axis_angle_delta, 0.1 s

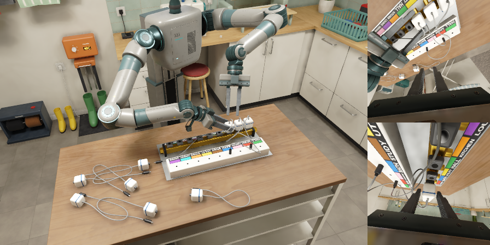R 562 -101 102, 34 75 -57, -91 41 0, 53. L 639 -163 250, 39 -43 -82, 75 66 1, 29. Base. Camera 1255 -900 949, -63 47 -62, 63 77 -5

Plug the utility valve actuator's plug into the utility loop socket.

right position: -0.1 -0.5 0.0; rotation: 0.09 1.00 -0.02 0.1
left position: 0.1 0.0 -0.1
base: 0.0 0.0 0.0
